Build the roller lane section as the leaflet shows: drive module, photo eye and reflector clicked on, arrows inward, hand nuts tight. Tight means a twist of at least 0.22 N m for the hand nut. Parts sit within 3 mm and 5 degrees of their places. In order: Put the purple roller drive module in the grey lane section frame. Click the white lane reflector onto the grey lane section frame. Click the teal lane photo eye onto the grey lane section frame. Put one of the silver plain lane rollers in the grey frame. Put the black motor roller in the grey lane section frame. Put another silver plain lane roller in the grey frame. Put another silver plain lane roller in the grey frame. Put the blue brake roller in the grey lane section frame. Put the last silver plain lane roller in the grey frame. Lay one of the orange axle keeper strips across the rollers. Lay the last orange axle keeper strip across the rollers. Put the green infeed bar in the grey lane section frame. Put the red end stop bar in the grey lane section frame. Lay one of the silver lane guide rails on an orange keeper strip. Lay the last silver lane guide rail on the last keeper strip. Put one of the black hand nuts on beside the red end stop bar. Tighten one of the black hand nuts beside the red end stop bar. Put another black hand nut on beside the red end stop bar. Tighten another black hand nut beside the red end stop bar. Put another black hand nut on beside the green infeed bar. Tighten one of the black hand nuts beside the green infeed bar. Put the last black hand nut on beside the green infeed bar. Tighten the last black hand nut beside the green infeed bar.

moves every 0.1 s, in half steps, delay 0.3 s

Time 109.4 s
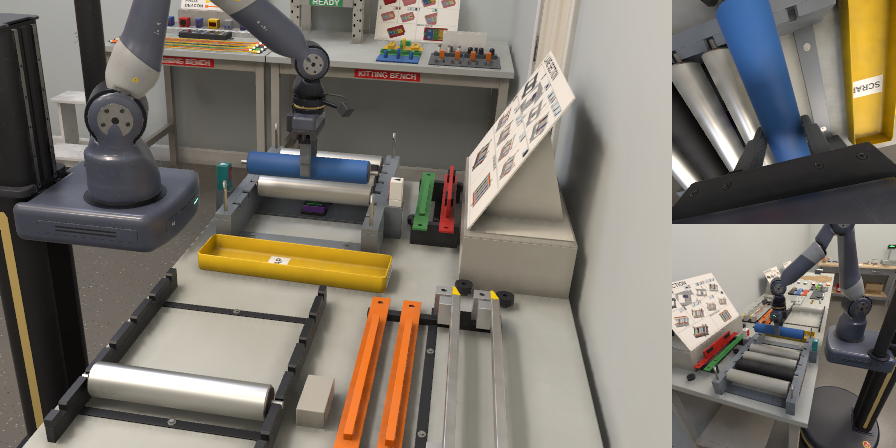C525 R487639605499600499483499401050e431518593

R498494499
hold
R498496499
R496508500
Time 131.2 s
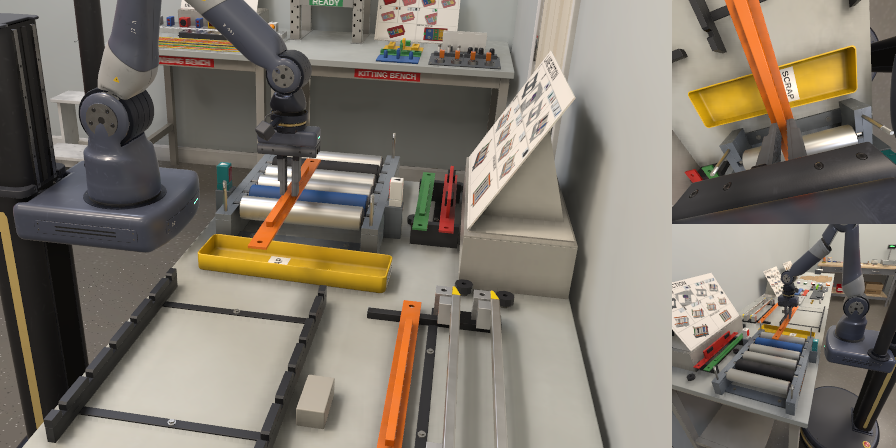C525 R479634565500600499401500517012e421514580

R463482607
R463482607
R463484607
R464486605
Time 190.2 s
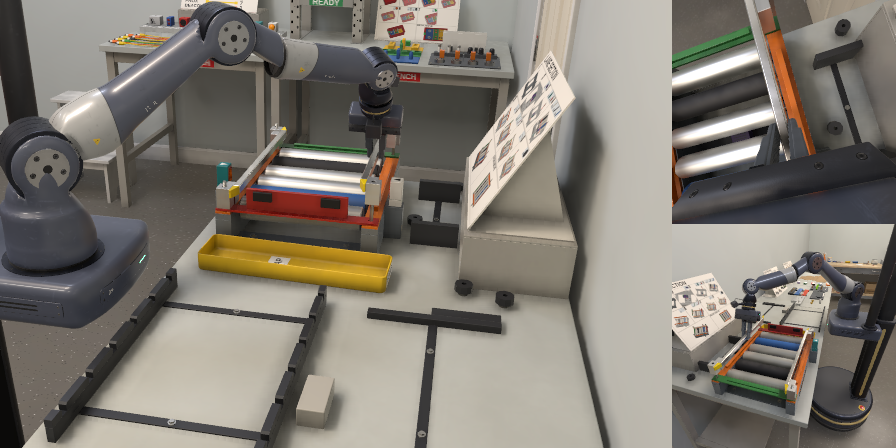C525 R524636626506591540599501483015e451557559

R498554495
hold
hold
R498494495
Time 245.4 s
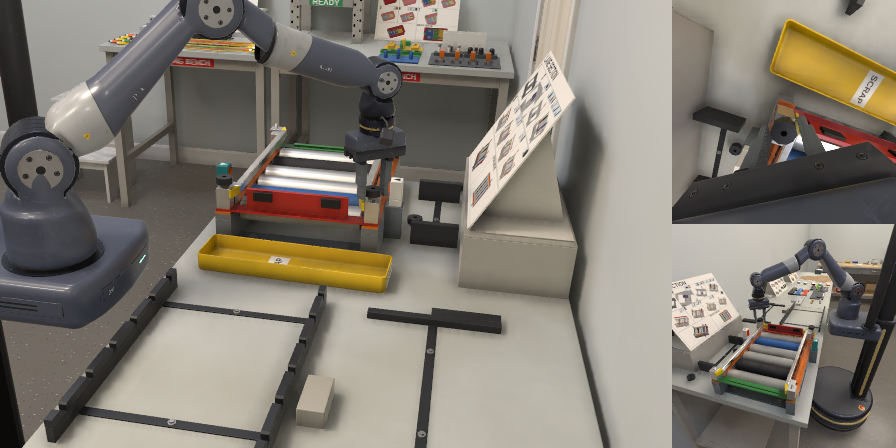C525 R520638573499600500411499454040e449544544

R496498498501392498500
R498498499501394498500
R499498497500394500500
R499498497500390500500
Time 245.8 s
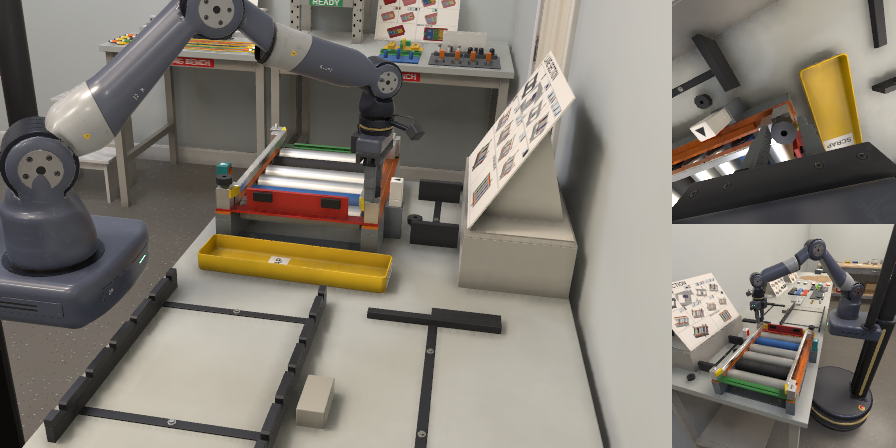C525 R520638573499600499471499404040e449544544

R498498499500392500500
R496498498500392500500
R496498498500392500500
R499498497500392500500
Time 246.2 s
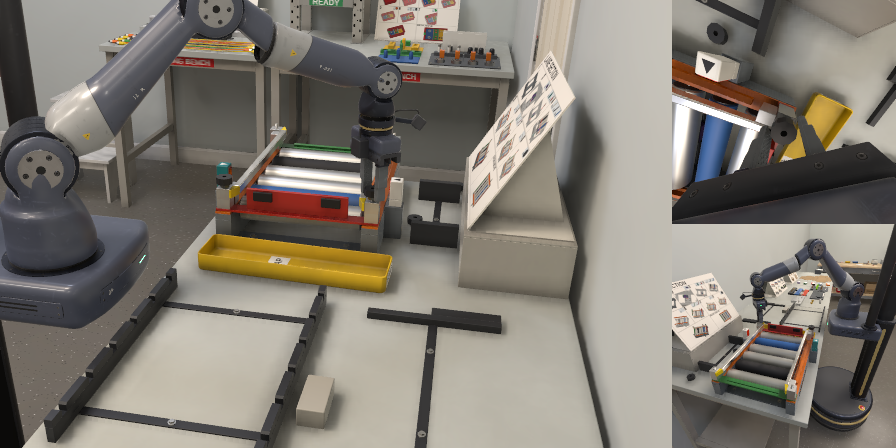C525 R520638573499600500557500418040e449544544

R499498497500394500500
R496498498500390500500
R496498498501392498500
R498498499501392498500
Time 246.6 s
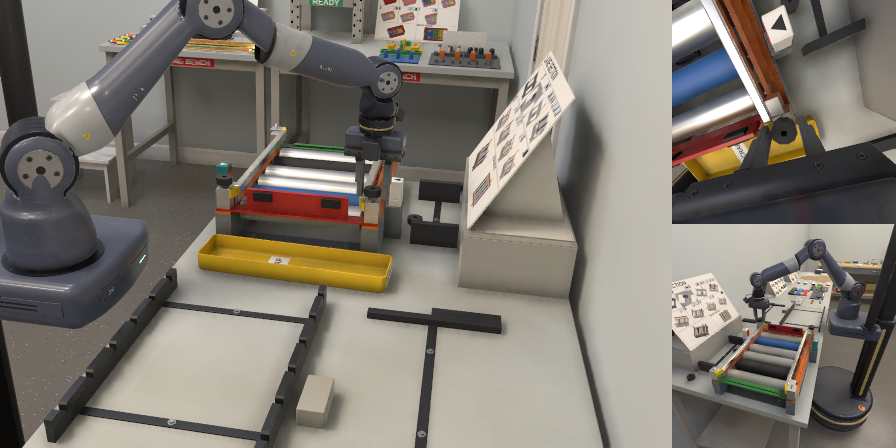C525 R520638573499600500599501484040e449544544

R498498499500392500500
R498498499500392500500
R498498499500400500500
R497498496501438498500
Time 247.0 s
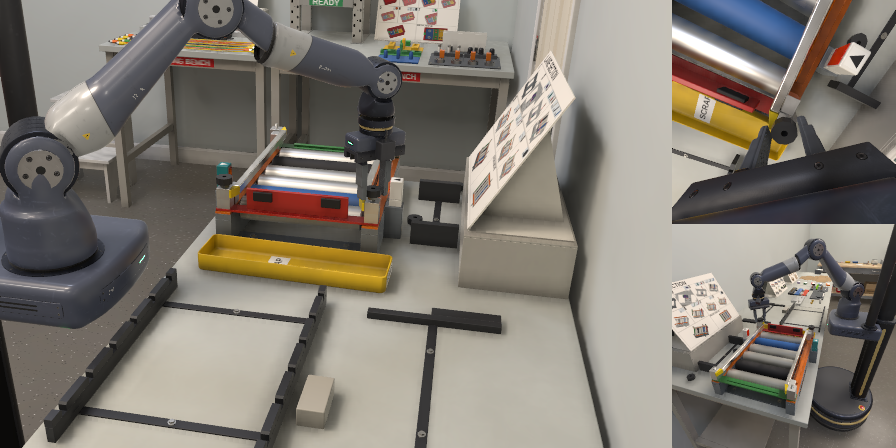C525 R520638573499600500579501561040e449544544

hold
R496498498500496500500
hold
R498498499
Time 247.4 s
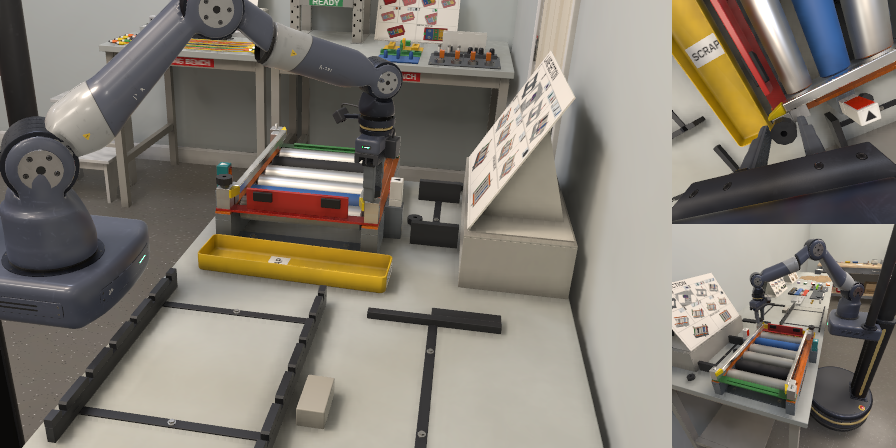C525 R520638573499600500534500594040e449544544

R499498497500504500461
R499498497500512500500
R498498499500528500500
R496498498500560500500
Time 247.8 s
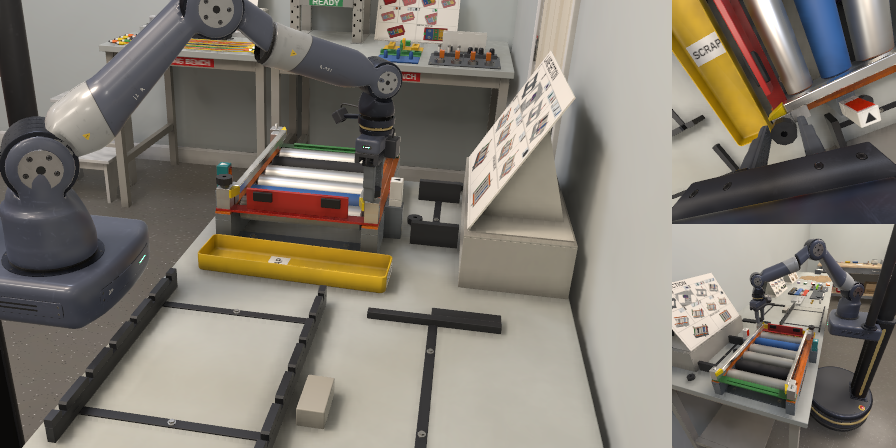C525 R520638573499600500533501595040e449544544

R496498498500590500500
R496498498500604500500
R496498498500608500500
R496498498500606500500
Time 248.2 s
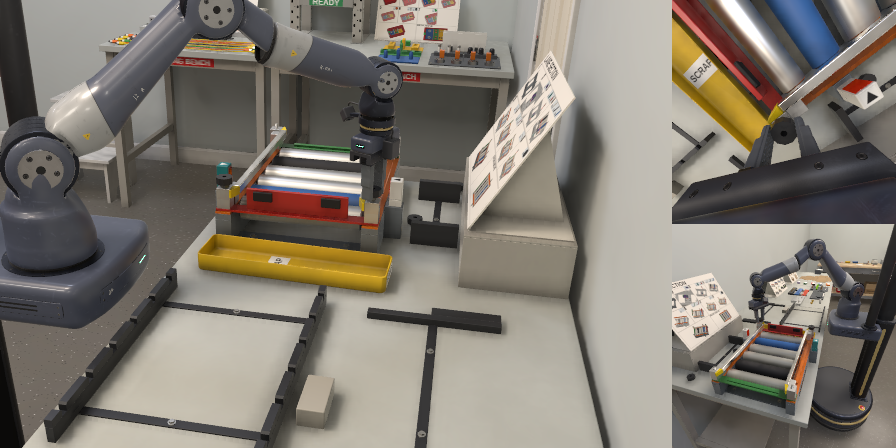C525 R520638573499600500555501584032e449544544

R498498499500608500500
R498498499500610500500
R498498499500608500500
R498498499500608500500
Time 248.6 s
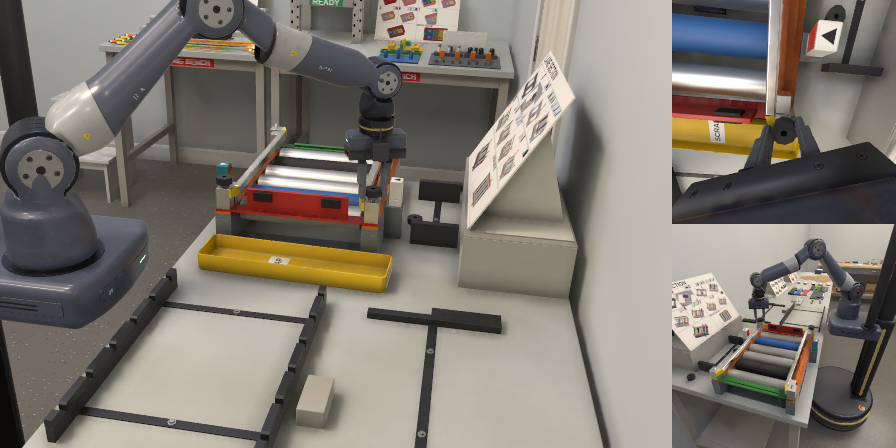C525 R520638573499600500599501511032e449544544

R498498499500608500500
R498498499500608500500
R498498499500608500500
R498498499500608500500
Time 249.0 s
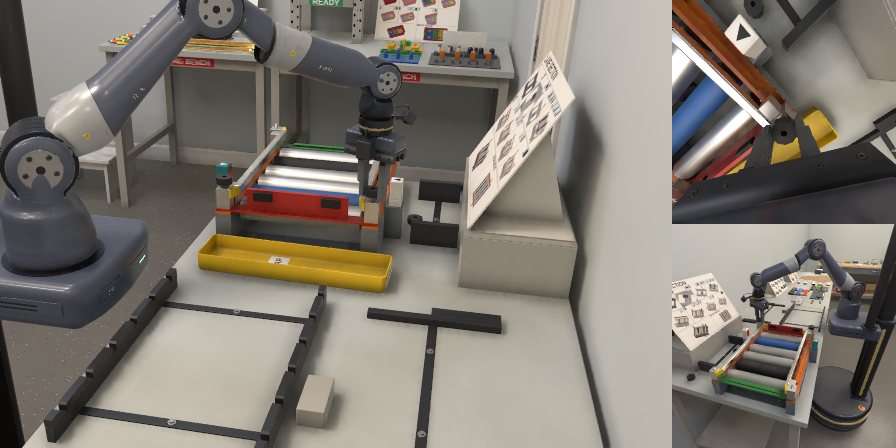C525 R520638573499600500576500435032e449544544

R498498499500608500500
R498498499500608500500
R498498499500608500500
R498498499502608501500
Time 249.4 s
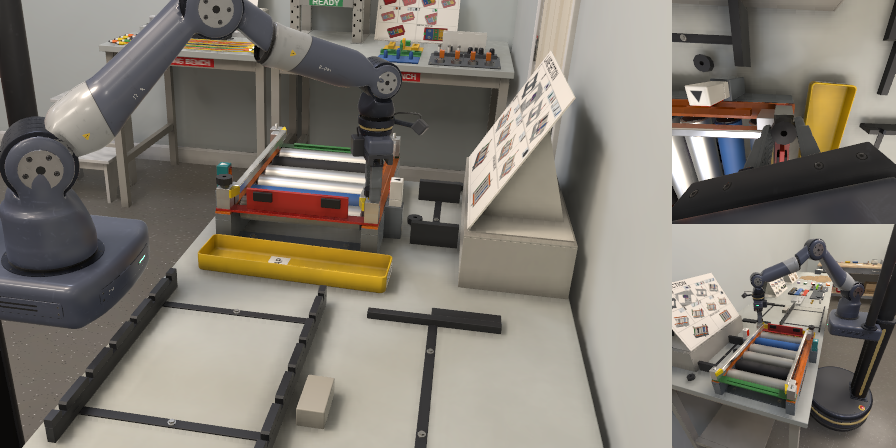C525 R520638573499600500516500401032e449544544

R498498499502608501500
R498498499500608500500
R496498498500608500500
R496498498500608500500
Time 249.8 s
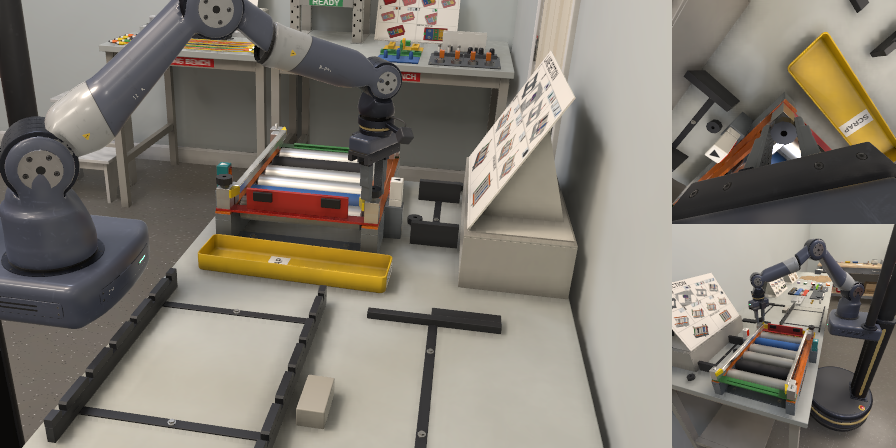C525 R520638573499600500440500420032e449544544

R496498498500608500500
R496498498502608501500
R496498498502606501500
R496498498500608500500
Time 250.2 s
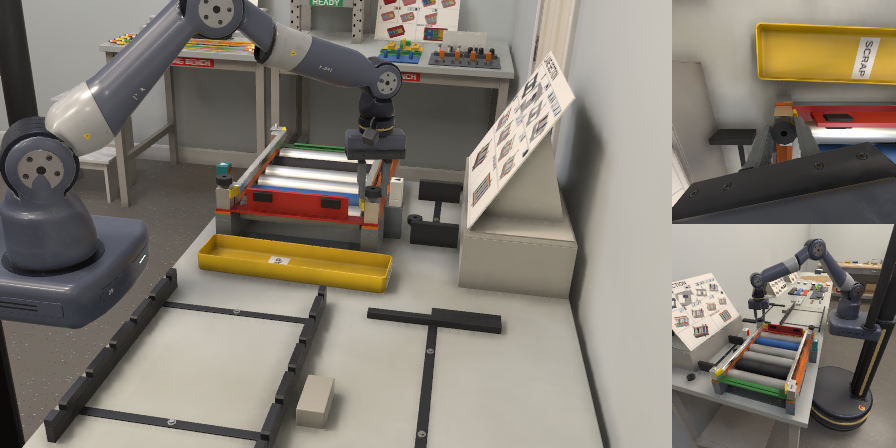C525 R520638573500600500400500499032e449544544

R496498498500602500500
R496498498502564501500
R496498498502522501500
hold
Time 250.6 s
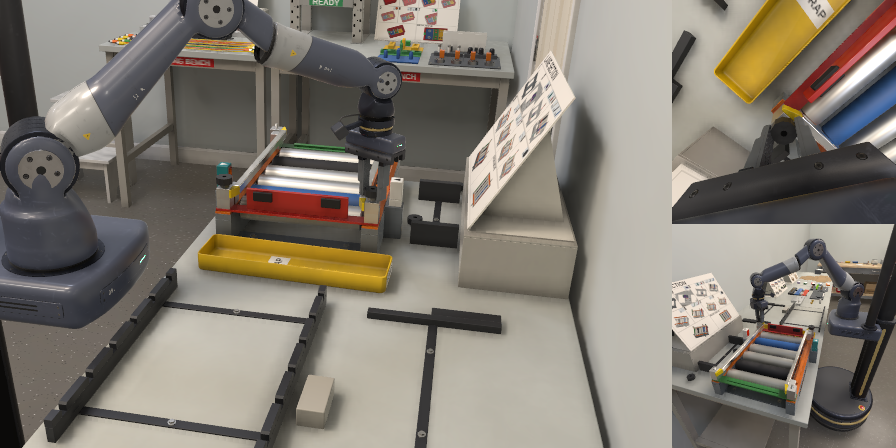C525 R520638573500600499429500570032e449544544

hold
R496498498500488500510
R496498498500472500507
R496498498502438501500
R496498498502408501500
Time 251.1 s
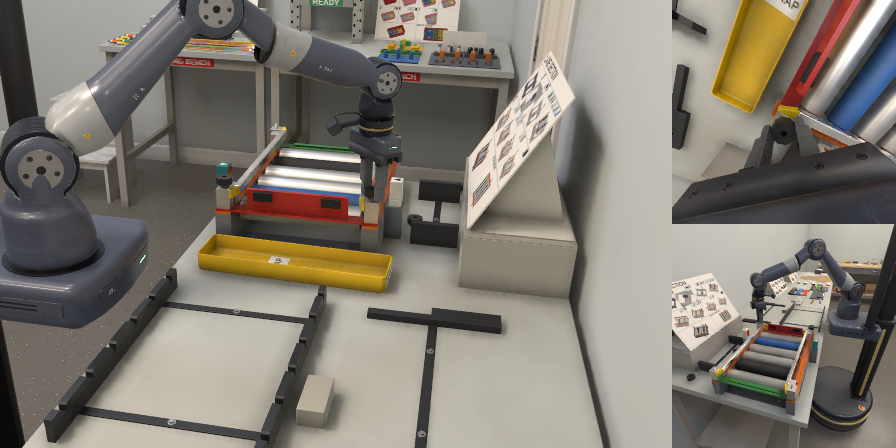C525 R520638573500600500443500582032e449544544

R496498498500394500500
R498498499500392500500
R499498497500392500500
R499498497500392500500
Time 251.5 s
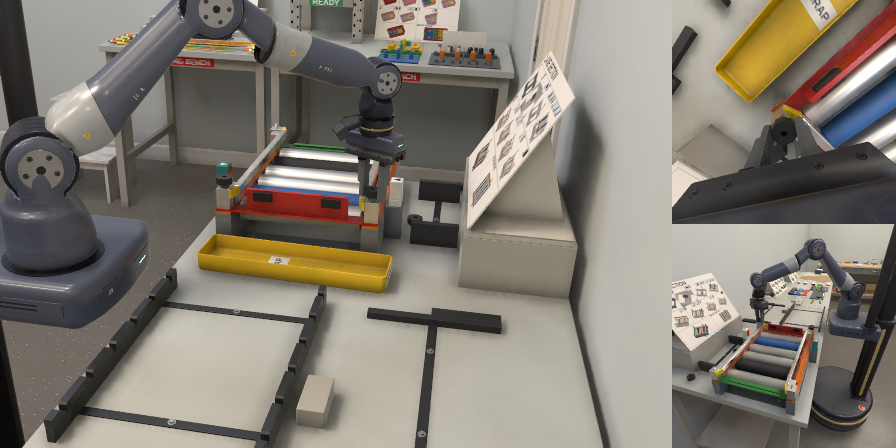C525 R520638573499600500414500552036e449544544

R498498499500390500500
R498498499500394500500
R496498498500392500500
R497498496502392501500
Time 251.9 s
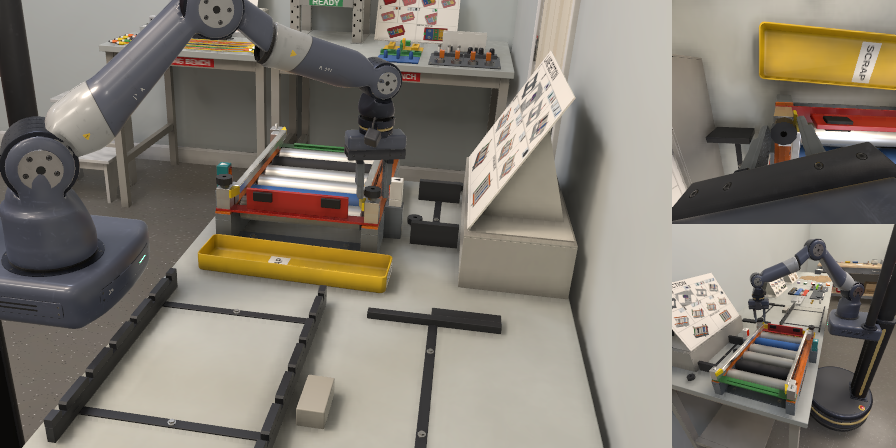C525 R520638573499600500401499483039e449544544

R498498499502392501500
R498498499500392500500
R496498498500392500500
R497498496501392498500
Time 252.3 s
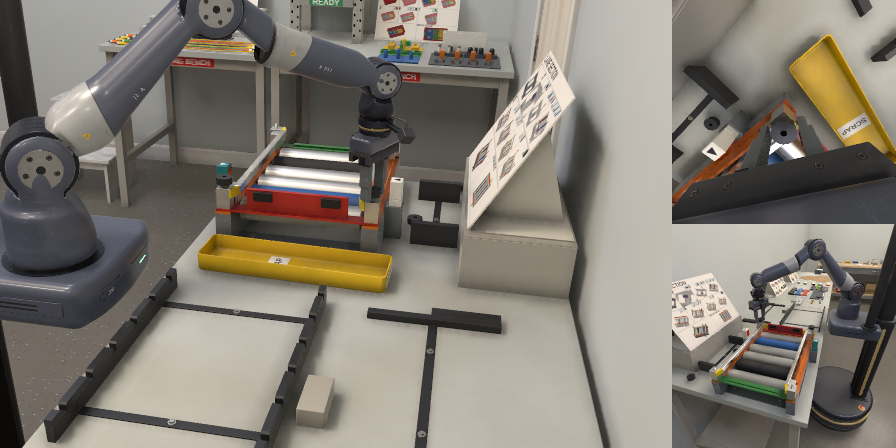C525 R520638573499600500452499412039e449544544

R499498497501392498500
R498496499500394500500
R498498499500392500500
R496498498500390500500
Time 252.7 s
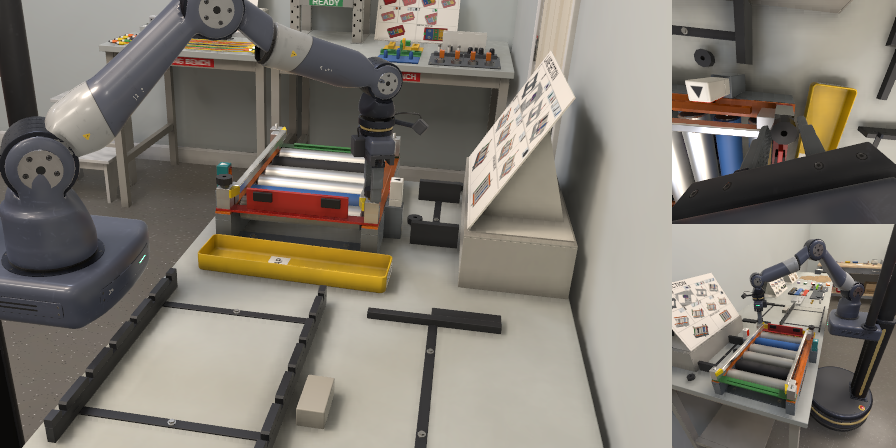C525 R520638573499600500521500402039e449544544

R496498498500392500500
R498498499501392498500
R498498499501392498500
R497498496500392500500
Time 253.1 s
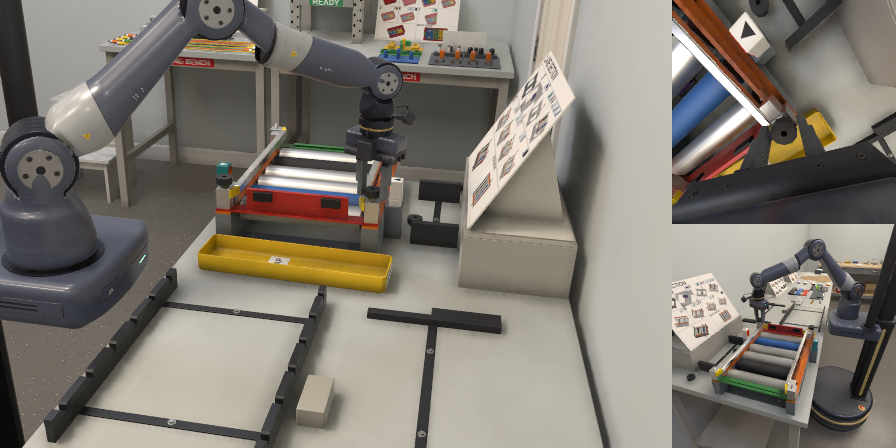C525 R520638573499600500590501457039e449544544

R499498497500392500500
R498498499501392498500
R496498498501392498500
R496498498500398500500
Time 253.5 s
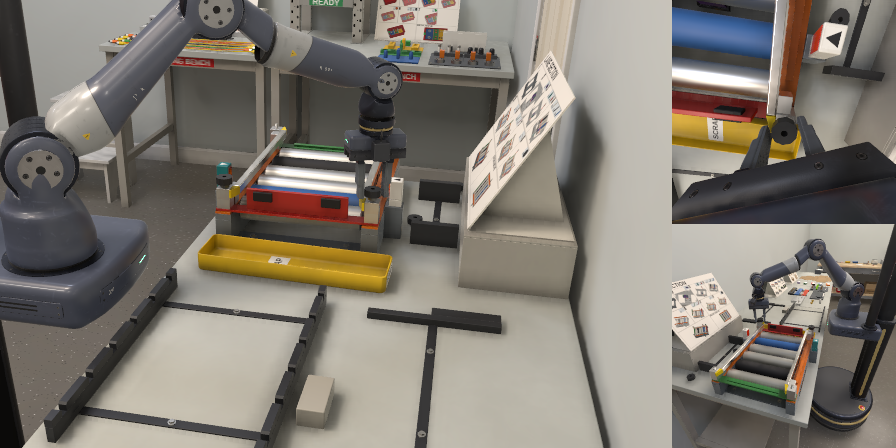C525 R520638573499600500594501535039e449544544

R498498499500436500500
hold
hold
hold
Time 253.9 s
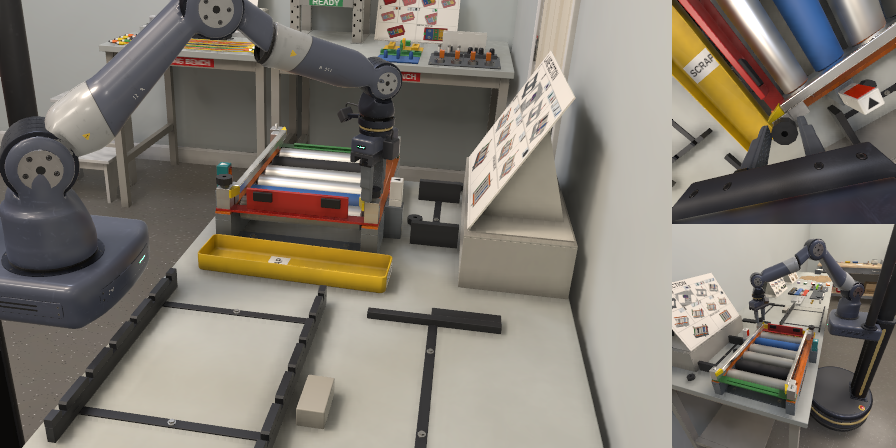C525 R520638573499600500541501591039e449544544

R499498497500512500461
R499498497500528500500
R498498499500562500500
R496498498500592500500
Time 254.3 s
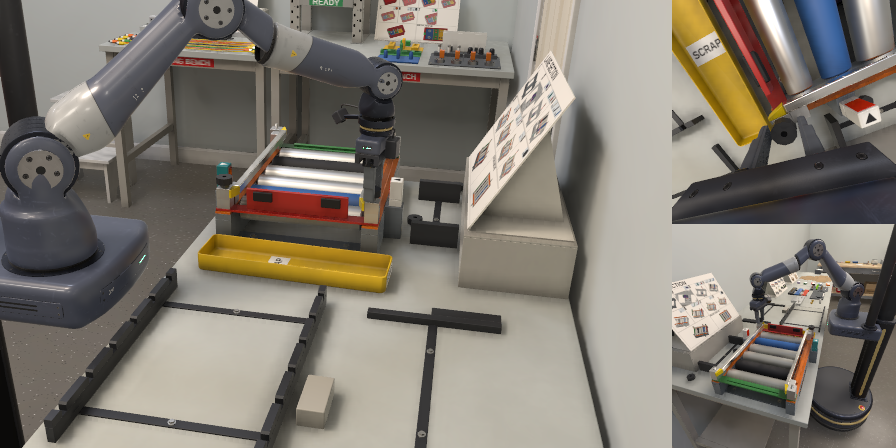C525 R520638573499600500532500595039e449544544

R496498498500604500500
R496498498500608500500
R496498498500608500500
R496498498500608500500
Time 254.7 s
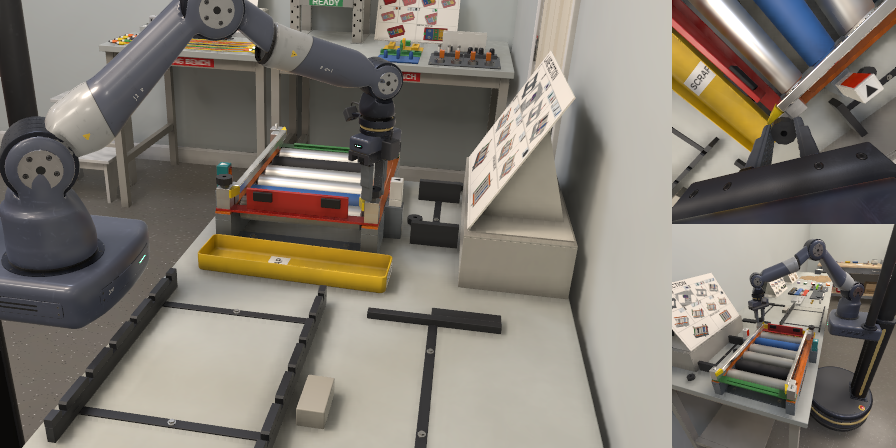C525 R520638573499600500568501573031e449544544

R498498499500610500500
R498498499500608500500
R498498499500608500500
R498498499500610500500
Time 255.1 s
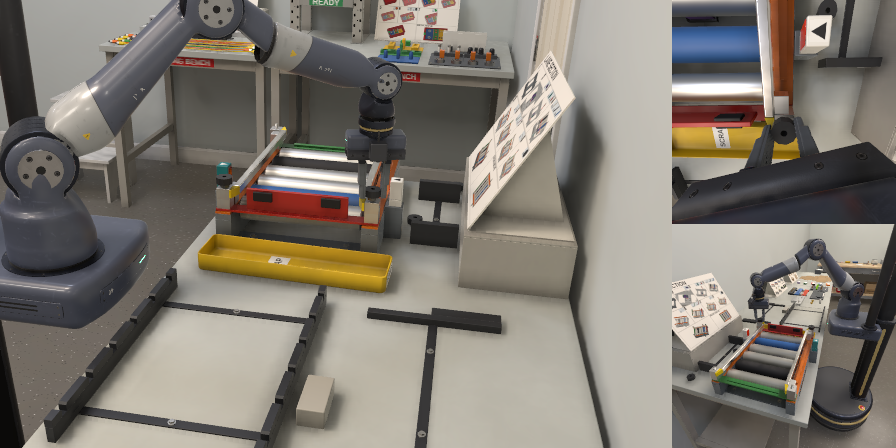C525 R520638573499600500600501501031e449544544

R498498499500610500500
R498498499500608500500
R498498499500606500500
R498498499502606501500
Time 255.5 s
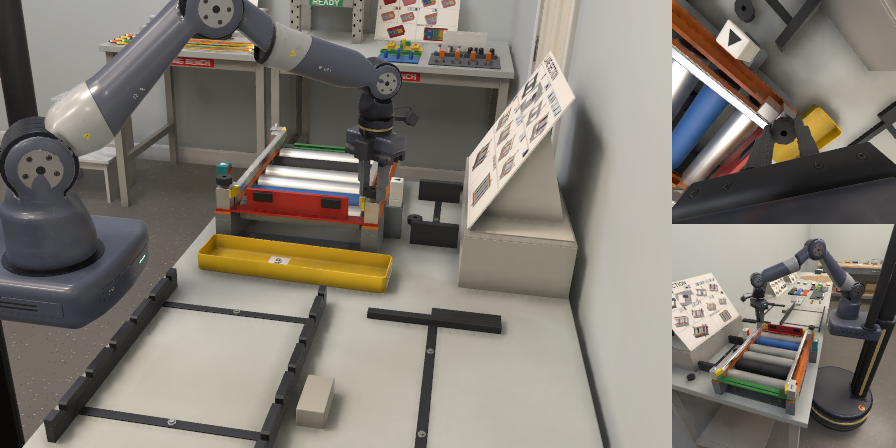C525 R520638573500600500570500428031e449544544

R498498499501608503500
R498498499502610501500
R498498499502608501500
R498498499502608501500
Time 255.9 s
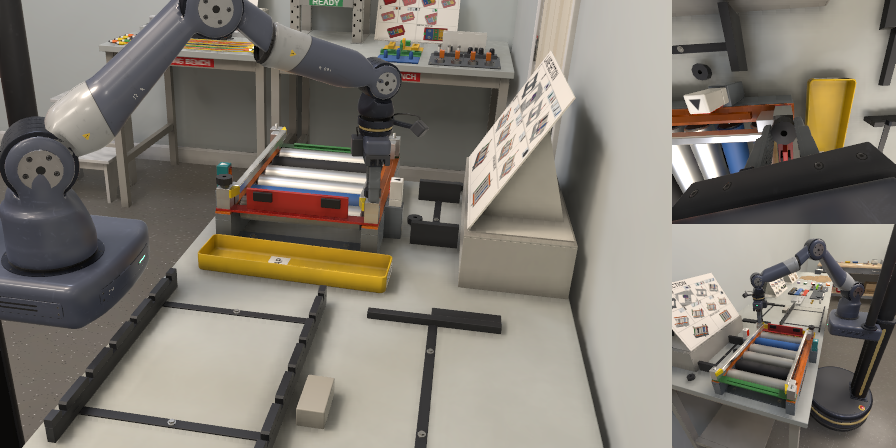C525 R520638573500600500497500400031e449544544

R498498499502606501500
R498498499502608501500
R496498498502610501500
R496498498502610501500
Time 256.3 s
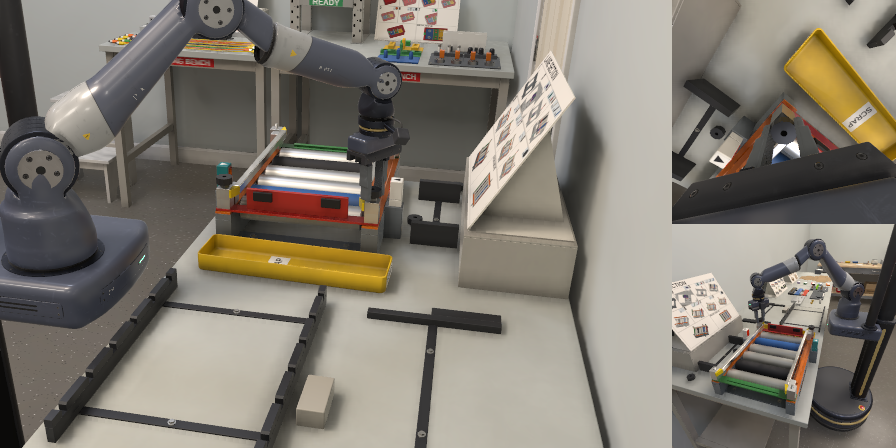C525 R520638573500600499433499426031e449544544

R496498498502610501500
R496498498502608501500
R496498498500608500500
R496498498500602500500
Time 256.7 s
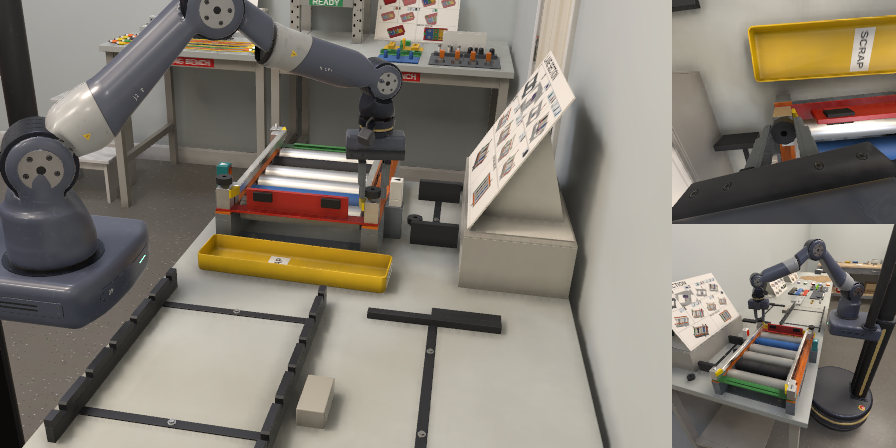C525 R520638573499600499400499508031e449544544

R496498498501562498500
R496498498501522498500
hold
hold
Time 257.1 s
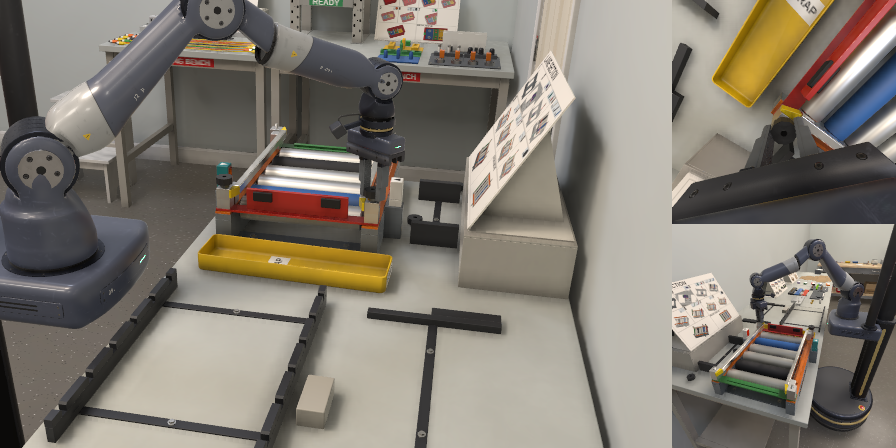C525 R520638573499600500435500576031e449544544

R496498498500488500510
R496498498500470500509
R498498499501438498500
R499498497501408498500
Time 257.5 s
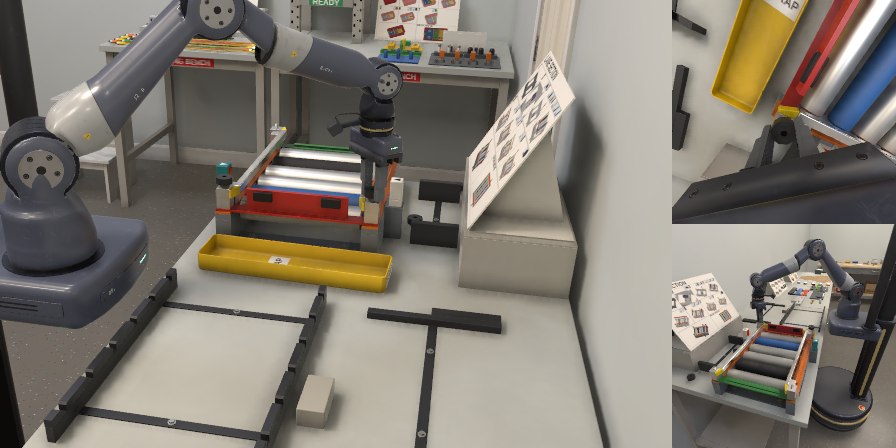C525 R520638573499600500444500583031e449544544

R499498497501394498500
R498498499500392500500
R498498499500392500500
R498498499500394500500
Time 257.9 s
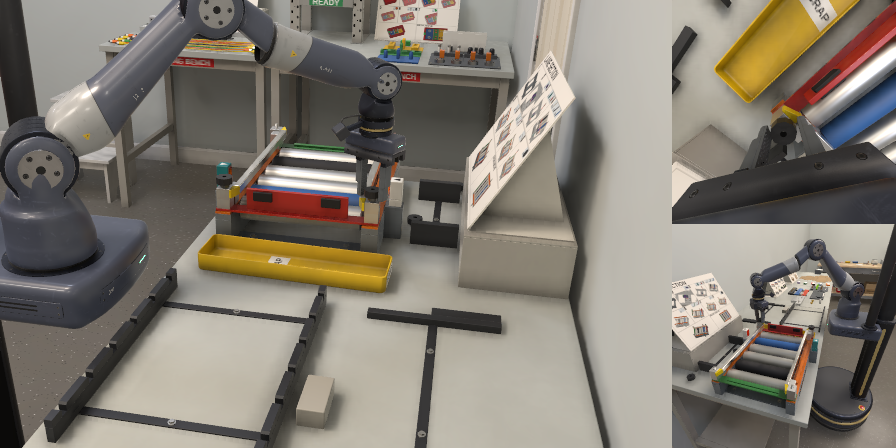C525 R520638573499600500420499559040e449544544

R499498497502392501500
R498498499502390501500
R496498498501392498500
R496498498501392498500
